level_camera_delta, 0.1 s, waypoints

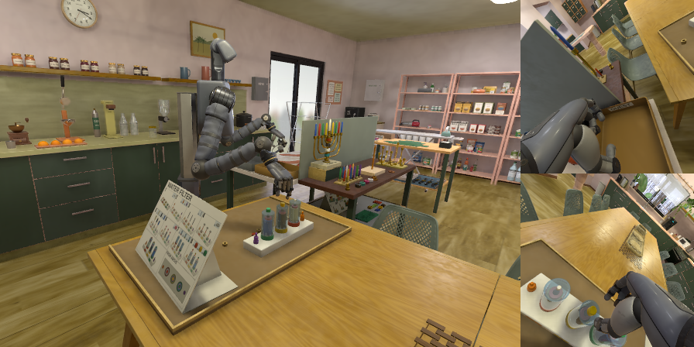R 106 388 1082, 0 100 0, 75 0 -66, 21, tips 16 20 126, 15 70 126, 6 43 74, -10 40 66, -21 39 60. L 136 342 1909, 0 100 0, -92 0 38, 28, tips 16 -17 107, 16 -77 108, 6 -44 74, -10 -40 66, -21 -39 59. Base. Camera 1361, 1 27 96, 100 -3 0

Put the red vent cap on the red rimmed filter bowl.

R477501502500527500496t499504499i500499500m500500500r500501499l500500500 L501501500500500500499t500499500i500501500m500500500r500500499l499500500 B500500500
